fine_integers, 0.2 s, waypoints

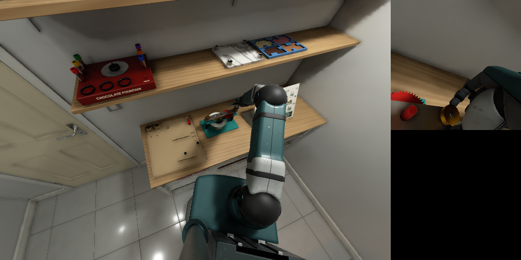R 741 -14 176, 0 0 -100, 100 -4 0, 17, tips 11 25 124, 18 70 125, 7 45 70. Base. Head 10 58. Camera 8 185 963, 52 9 -85, 17 -99 0
74133,-1397,17586,-22699,-21703,-10,1694,1144,2531,12393,1823,6991,12532,663,4458,6970,0,0,0,1703,10149

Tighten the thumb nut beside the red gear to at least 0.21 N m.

74135,-1442,17606,-22533,-21832,8,690,-356,3331,12393,3223,6191,12532,662,4457,6894,-3,0,0,1722,10150
